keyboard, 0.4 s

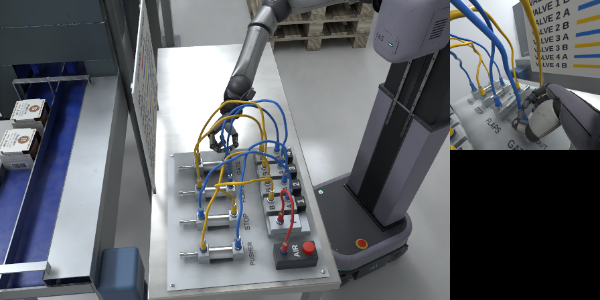R 0 822 762, 30 52 -80, -93 -1 -36, 1, tips 17 28 90, 17 46 90, 6 38 53, -8 35 48. Base. Camera 893, -1 73 69, 100 1 0

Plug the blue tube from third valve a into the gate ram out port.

> r4 i1 z7 thumb 0 -5 1 index -1 6 0
